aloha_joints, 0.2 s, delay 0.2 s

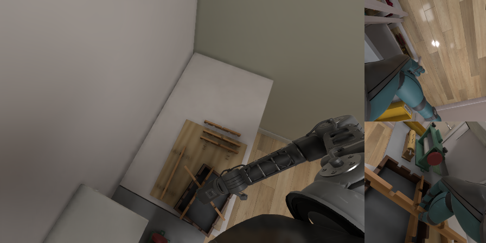R joints 2 56 -81 118 9 -26 -15, 128 -101 117, 19 -1 -98, -5 100 -2, 7, tips 15 35 125, 24 57 126, 6 56 125, -10 42 58. L joints -53 16 -68 88 -33 -92 43, -337 129 158, -62 72 -31, -32 13 94, 96, tips 15 12 123, 21 -106 124, 4 -106 125, -13 -107 122. Torso joints 681. Base. Head -35 69. Camera 206 -32 969, 30 -21 -93, -57 -82 0
[-0.933, 0.283, -1.188, 1.528, -0.577, -1.611, 0.752, 1.00, 0.015, 0.012, 0.123, 0.021, -0.106, 0.124, 0.004, -0.106, 0.125, -0.013, -0.107, 0.122, 0.037, 0.972, -1.411, 2.066, 0.153, -0.459, -0.269, 0.07, 0.015, 0.035, 0.125, 0.024, 0.057, 0.126, 0.006, 0.056, 0.125, -0.010, 0.042, 0.058, 0.681, 0.000, 0.000, 0.000, -0.607, 1.197]

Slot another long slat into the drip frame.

[-0.933, 0.283, -1.189, 1.528, -0.577, -1.610, 0.753, 1.00, 0.015, 0.012, 0.123, 0.021, -0.106, 0.124, 0.004, -0.106, 0.125, -0.013, -0.107, 0.122, -0.385, 0.907, -1.086, 2.081, -0.281, -0.501, 0.114, 0.00, 0.016, 0.043, 0.123, 0.023, 0.053, 0.125, 0.006, 0.053, 0.124, -0.010, 0.042, 0.058, 0.681, 0.000, 0.000, 0.000, -0.605, 1.197]
